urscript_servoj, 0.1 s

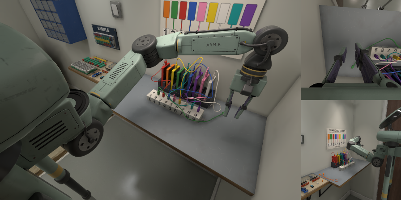R joints -5 109 82 83 -116 -101 -86, 622 -347 153, -14 0 -99, -7 100 1, 24. Torso joints 585. Base. Camera 168 -330 534, 58 47 -66, 60 -80 -4
servoj([-0.0916, 1.9001, 1.4299, 1.4497, -2.0296, -1.7618, -1.5023])
rq_move(203)
set_torso([0.585])
set_base([0.000, 0.000, 0.0000])

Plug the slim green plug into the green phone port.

servoj([-0.0125, 1.8759, 1.4779, 1.2406, -1.9140, -1.7883, -1.1614])
rq_move(150)
set_torso([0.586])
